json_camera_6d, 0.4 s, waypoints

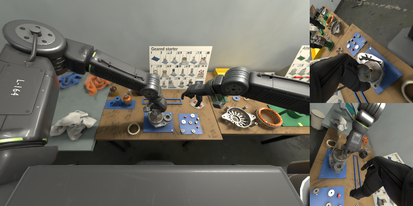R 167 -8 497, 0 56 83, -82 -48 32, 41, tips 13 3 104, 13 76 105, 5 36 62, -8 34 55, -17 33 50. L 3 42 552, -39 41 82, -92 -22 -33, 23, tips 12 -14 105, 13 -62 106, 6 -37 61, -8 -34 54, -18 -33 49. Base. Head 0 56. Camera 625, 0 -56 -83
{"right": {"position": [0.167, -0.008, 0.497], "rotation": [-0.578, 0.680, -0.451, -0.816, -0.478, 0.324], "gripper": 0.041, "thumb": [0.013, 0.003, 0.104], "index": [0.013, 0.076, 0.105], "middle": [0.005, 0.036, 0.062], "ring": [-0.008, 0.034, 0.055], "little": [-0.017, 0.033, 0.050]}, "left": {"position": [0.003, 0.042, 0.552], "rotation": [-0.051, 0.885, -0.463, -0.919, -0.223, -0.325], "gripper": 0.023, "thumb": [0.012, -0.014, 0.105], "index": [0.013, -0.062, 0.106], "middle": [0.006, -0.037, 0.061], "ring": [-0.008, -0.034, 0.054], "little": [-0.018, -0.033, 0.049]}, "base": [0.000, 0.000, 0.000], "head": [0.000, 0.978]}

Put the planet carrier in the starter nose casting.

{"right": {"position": [0.167, -0.008, 0.497], "rotation": [-0.578, 0.680, -0.451, -0.816, -0.478, 0.325], "gripper": 0.041, "thumb": [0.013, 0.002, 0.104], "index": [0.013, 0.076, 0.105], "middle": [0.005, 0.036, 0.062], "ring": [-0.008, 0.034, 0.055], "little": [-0.017, 0.032, 0.050]}, "left": {"position": [0.003, 0.049, 0.562], "rotation": [-0.051, 0.885, -0.463, -0.919, -0.223, -0.325], "gripper": 0.020, "thumb": [0.012, -0.017, 0.104], "index": [0.013, -0.061, 0.106], "middle": [0.005, -0.037, 0.061], "ring": [-0.008, -0.034, 0.054], "little": [-0.018, -0.033, 0.050]}, "base": [0.000, 0.000, 0.000], "head": [0.001, 0.976]}
